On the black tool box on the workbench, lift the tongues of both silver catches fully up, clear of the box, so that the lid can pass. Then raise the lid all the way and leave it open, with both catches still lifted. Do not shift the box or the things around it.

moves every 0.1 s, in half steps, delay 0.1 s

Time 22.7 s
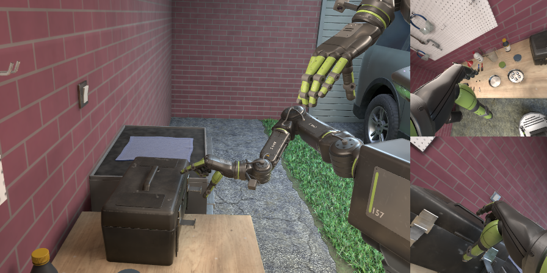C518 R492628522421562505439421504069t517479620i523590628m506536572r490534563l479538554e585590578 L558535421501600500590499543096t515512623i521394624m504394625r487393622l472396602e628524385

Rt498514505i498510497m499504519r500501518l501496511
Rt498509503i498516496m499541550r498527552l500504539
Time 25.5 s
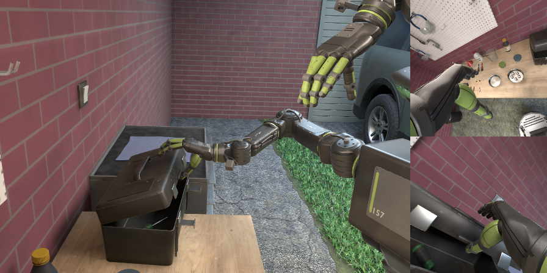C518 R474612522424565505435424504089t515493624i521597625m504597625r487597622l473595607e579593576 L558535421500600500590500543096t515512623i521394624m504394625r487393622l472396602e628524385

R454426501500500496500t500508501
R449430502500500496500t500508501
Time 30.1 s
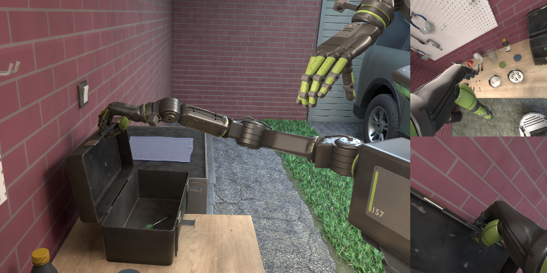C518 R421589525432573504427432505006t516528623i521549625m504549626r487556621l472549609e541595545 L558535421501600500590499543096t515512623i521394624m504394625r487393622l472396602e629523384

R498514502500500498500t500499500i499494497r500501501 L504498498
R490522503500500496500t500498500i499496498m500497498
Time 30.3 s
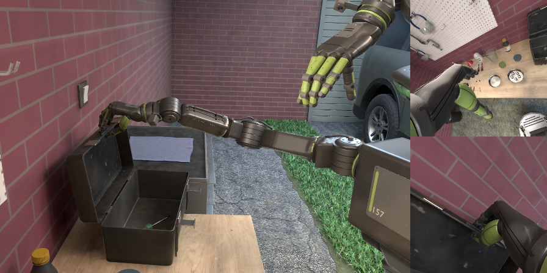C518 R421589525432573504427432504006t516527623i521548625m505548626r487556621l472549609e541595545 L558535421501600500590499543096t515512623i521394624m504394625r487393622l472396602e629523384

R492524503501502494500t500497501i500496499m500498499
Rt499497501i500496499
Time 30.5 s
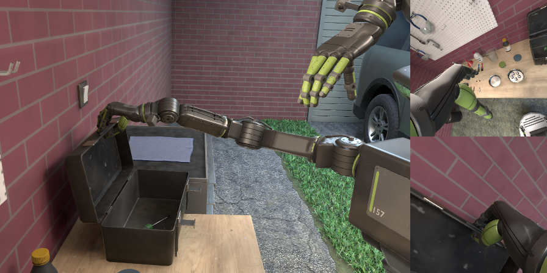C518 R419589525432573504427432504008t516526623i521549625m504548626r487557622l472549609e540595544 L558535421500600500590500543096t515512623i521394624m504394625r487393622l472396602e629523384

Rt499503501i500502500m499505500r500502500l500503500
Rt499511500i500509499m500510498l500511500
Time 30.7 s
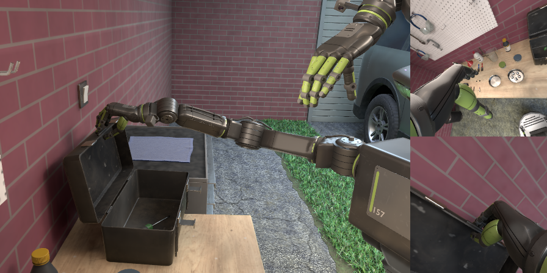C518 R419590525432574504426432505013t515523624i522552626m504551627r487557622l472549609e540595543 L558535421500600500590499543096t515512623i521394624m504394625r487393622l472396602e628523384

Ri500509499m500510498r500501500l500512501
Rt500508500i499505496m500507498l500508500
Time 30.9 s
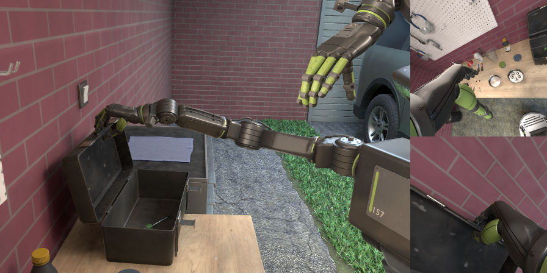C518 R419591526433574504426433505013t515530624i522558627m504558626r487560622l472555609e540595543 L558535421501600500590499543096t515512623i521394624m504394625r487393622l472396602e628523385

Ri499503497
hold
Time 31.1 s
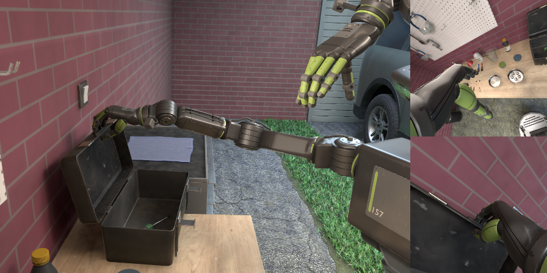C518 R419592526434575504426433505012t515535624i521561624m504562624r487561622l472561610e540595543 L557535421501600500590499543096t515512623i521394624m504394625r487393622l472396602e628523384

R506494499i499502500m500499501r501497499
Ri500497501m500497501
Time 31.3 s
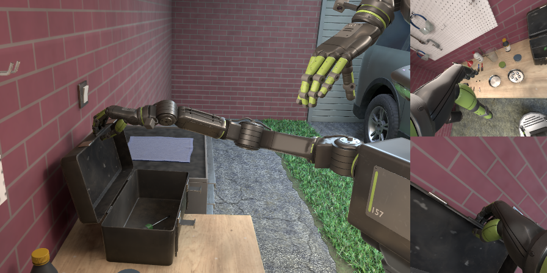C518 R419592526434575505425433505012t515535624i521562623m504562624r487561622l472561609e540595543 L558535421501600500590499543096t515512623i521394624m504394625r487393622l472396602e629523384

R504492498500500502500i500496502m500496501
R504492498r500496498
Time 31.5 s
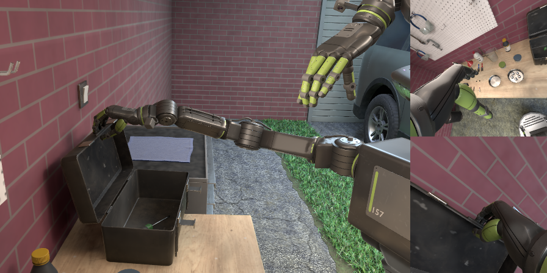C518 R419592526434575505425433505011t515535624i521562624m504561625r488560622l472561609e540595543 L558535421501600500590499543096t515512623i521394624m504394625r487393622l472396602e629523384

R506492499
R506494499i500498500m500498500
